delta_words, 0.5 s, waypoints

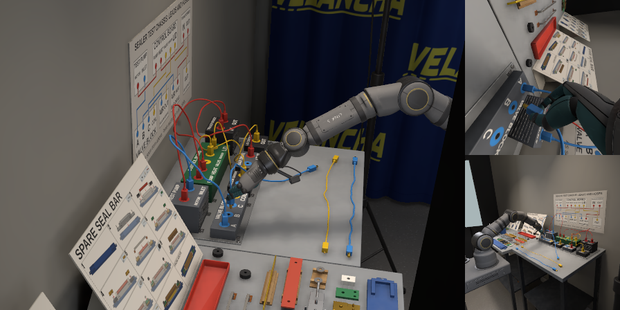R 28 875 1527, -58 73 36, -53 -1 -85, 3, tips 17 28 104, 13 50 105, 5 38 53. Base. Camera 969, 2 44 90, 100 -3 0

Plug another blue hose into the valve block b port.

R left 3 down 14 tipaway 2 ccw 1 tipleft 1 close 3t499509497i501491497m500500500 B500500500
